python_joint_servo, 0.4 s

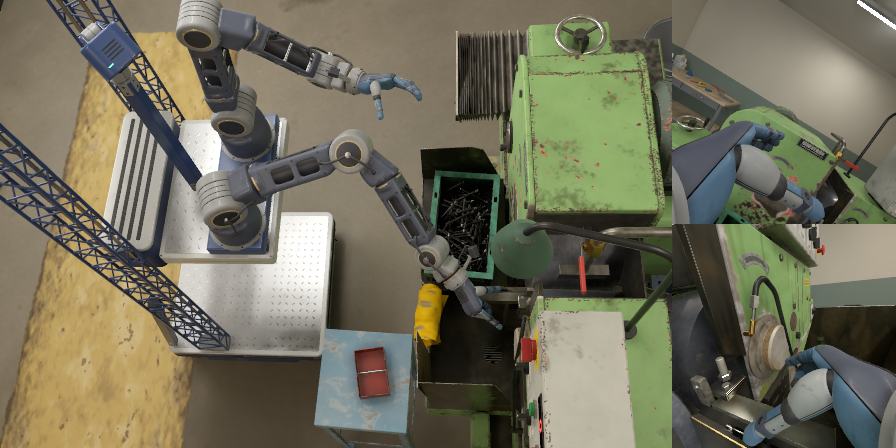R joints -20 74 -55 85 19 -12 107, 898 -361 1048, 82 -4 -57, 0 -100 8, 61, tips 13 -11 103, 13 89 104, 5 37 63, -8 33 55. L joints 0 -2 0 137 -30 -50 103, 663 27 1384, 51 -85 -8, -86 -51 -11, 81, tips 13 10 103, 18 -89 104, 3 -89 105, -11 -90 102. Torso joints 675. Camera 784 -899 2822, -16 39 -91, 99 6 -15
right.servo_j([-0.345, 1.290, -0.952, 1.484, 0.338, -0.206, 1.869])
right.gripper.move(0.061)
right.move_thumb(0.013, -0.011, 0.103)
right.move_index(0.013, 0.089, 0.104)
right.move_middle(0.005, 0.037, 0.063)
right.move_ring(-0.008, 0.033, 0.055)
left.servo_j([-0.001, -0.038, -0.002, 2.400, -0.521, -0.866, 1.798])
left.gripper.move(0.081)
left.move_thumb(0.013, 0.010, 0.103)
left.move_index(0.018, -0.089, 0.104)
left.move_middle(0.003, -0.089, 0.105)
left.move_ring(-0.011, -0.090, 0.102)
torso.move(0.675)

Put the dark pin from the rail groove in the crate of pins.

right.servo_j([-0.354, 1.278, -0.943, 1.534, 0.334, -0.244, 1.865])
right.move_thumb(0.013, -0.010, 0.103)
right.move_index(0.014, 0.089, 0.104)
right.move_middle(0.005, 0.036, 0.063)
right.move_ring(-0.009, 0.033, 0.055)
left.servo_j([-0.001, -0.037, -0.002, 2.399, -0.521, -0.867, 1.797])
